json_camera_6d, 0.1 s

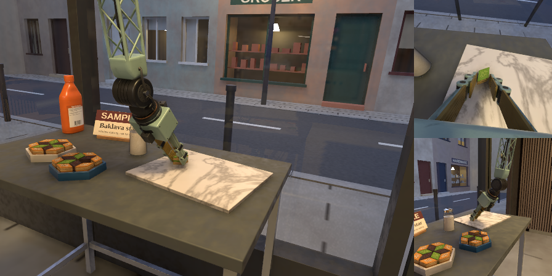R -110 69 1068, 29 59 75, 86 18 -48, 39. Base. Camera 420, 5 -96 -28
{"arm": {"position": [-0.110, 0.069, 1.068], "rotation": [0.419, -0.784, 0.458, 0.860, 0.180, -0.478], "gripper": 0.039}, "base": [0.000, 0.000, 0.000]}

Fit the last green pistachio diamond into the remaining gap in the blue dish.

{"arm": {"position": [-0.107, 0.061, 1.069], "rotation": [0.462, -0.680, 0.569, 0.860, 0.185, -0.476], "gripper": 0.045}, "base": [0.000, 0.000, 0.000]}
